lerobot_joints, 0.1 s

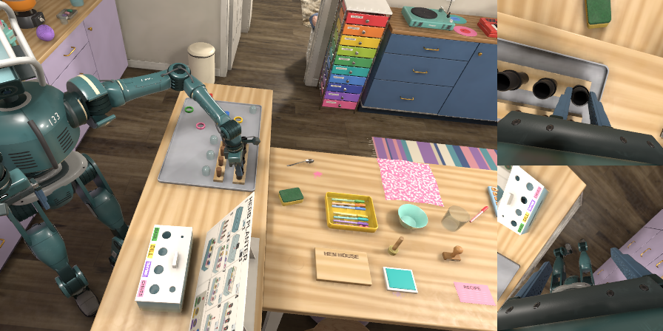R joints 140 39 -109 102 -50 97 -121, 383 -165 378, 0 0 -100, 0 -100 0, 110. L joints 97 78 -112 85 -96 66 47, 459 542 69, 17 12 -98, 61 -79 1, 30. Torso joints 414. Base. Camera 1055 -180 1084, -42 55 -72, 74 66 7
{"right_j1.pos": 139.9, "right_j2.pos": 39.4, "right_j3.pos": -108.8, "right_j4.pos": 102.5, "right_j5.pos": -50.4, "right_j6.pos": 96.7, "right_j7.pos": -120.9, "right_grip.pos": 100, "left_j1.pos": 96.5, "left_j2.pos": 77.7, "left_j3.pos": -112.1, "left_j4.pos": 84.7, "left_j5.pos": -96.1, "left_j6.pos": 65.9, "left_j7.pos": 47.3, "left_grip.pos": 28, "t1.pos": 414.4, "forward.pos": 0.0, "left.pos": 0.0, "turn_left.pos": 0.0}

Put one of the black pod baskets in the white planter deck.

{"right_j1.pos": 139.9, "right_j2.pos": 39.4, "right_j3.pos": -108.8, "right_j4.pos": 102.5, "right_j5.pos": -50.4, "right_j6.pos": 96.7, "right_j7.pos": -120.9, "right_grip.pos": 100, "left_j1.pos": 96.9, "left_j2.pos": 77.9, "left_j3.pos": -111.8, "left_j4.pos": 84.9, "left_j5.pos": -96.1, "left_j6.pos": 66.4, "left_j7.pos": 47.2, "left_grip.pos": 24, "t1.pos": 414.4, "forward.pos": -0.2, "left.pos": -0.1, "turn_left.pos": 0.0}
